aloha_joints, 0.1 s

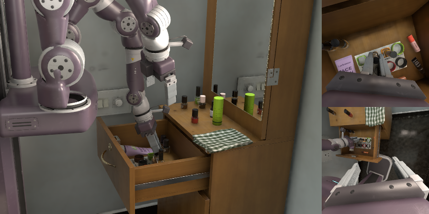R joints 4 -4 14 137 44 32 116, 322 -125 943, 16 36 -92, 39 -88 -28, 94. L joints 9 32 84 63 150 21 2, 386 200 606, 35 -13 -93, -33 -95 1, 17. Torso joints 627. Base. Camera 79 -1214 1299, 21 92 -34, 98 -21 2
[0.157, 0.559, 1.466, 1.101, 2.618, 0.367, 0.036, 0.19, 0.071, -0.071, 0.251, 2.394, 0.772, 0.559, 2.032, 1.00, 0.627, 0.000, 0.000, 0.000]

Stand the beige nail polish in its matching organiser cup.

[0.156, 0.565, 1.465, 1.097, 2.618, 0.366, 0.037, 0.31, 0.071, -0.071, 0.251, 2.394, 0.772, 0.559, 2.031, 1.00, 0.627, 0.000, 0.000, 0.000]
